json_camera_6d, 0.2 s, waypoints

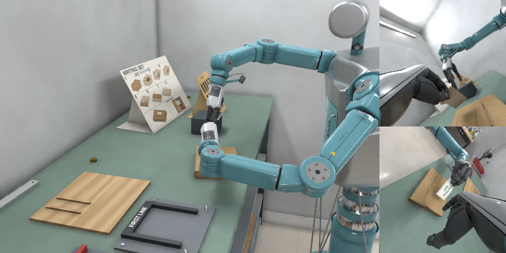R 90 -20 1391, -6 83 56, -32 51 -80, 49, tips 15 3 124, 15 91 126, 6 44 74. L 72 41 1245, 5 23 97, 14 96 -23, 0, tips 15 -42 124, 21 -54 125, 4 -54 125. Base. Camera 583, -1 -94 -35
{"right": {"position": [0.090, -0.020, 1.391], "rotation": [0.945, 0.229, -0.233, -0.321, 0.514, -0.795], "gripper": 0.049, "thumb": [0.015, 0.003, 0.124], "index": [0.015, 0.091, 0.126], "middle": [0.006, 0.044, 0.074]}, "left": {"position": [0.072, 0.041, 1.245], "rotation": [0.989, -0.144, -0.020, 0.136, 0.963, -0.231], "gripper": 0.000, "thumb": [0.015, -0.042, 0.124], "index": [0.021, -0.054, 0.125], "middle": [0.004, -0.054, 0.125]}, "base": [0.000, 0.000, 0.000]}

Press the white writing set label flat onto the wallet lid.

{"right": {"position": [0.090, -0.003, 1.385], "rotation": [0.945, 0.230, -0.233, -0.321, 0.514, -0.795], "gripper": 0.049, "thumb": [0.015, 0.003, 0.124], "index": [0.015, 0.091, 0.126], "middle": [0.006, 0.044, 0.074]}, "left": {"position": [0.071, 0.060, 1.250], "rotation": [0.995, -0.097, -0.021, 0.090, 0.970, -0.224], "gripper": 0.000, "thumb": [0.015, -0.047, 0.123], "index": [0.021, -0.051, 0.123], "middle": [0.004, -0.051, 0.124]}, "base": [0.000, 0.000, 0.000]}
